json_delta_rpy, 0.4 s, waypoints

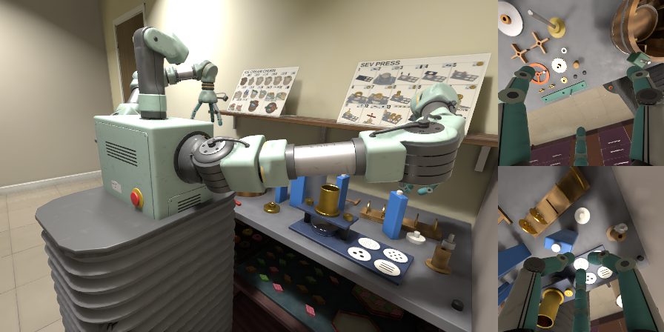R 465 -567 987, 12 -2 -99, -92 -38 -10, 23, tips 0 -20 146, 18 10 145, -16 9 146. L 502 307 1095, 0 0 -100, 0 -100 0, 142, tips 0 82 147, 71 -41 147, -71 -41 147. Base. Camera -304 -548 1213, 77 57 -28, 60 -80 4

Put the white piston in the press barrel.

{"right": {"position": {"x": 44.5, "y": -46.9, "z": -70.3}, "rotation": {"roll": 2.3, "pitch": -1.3, "yaw": 19.1}, "grip": 0.20, "thumb": {"thumb_x": 0.0, "thumb_y": -2.6, "thumb_z": 1.3}, "index": {"index_x": 1.8, "index_y": 1.5, "index_z": 1.3}, "middle": {"middle_x": -2.7, "middle_y": 1.3, "middle_z": 0.9}}}
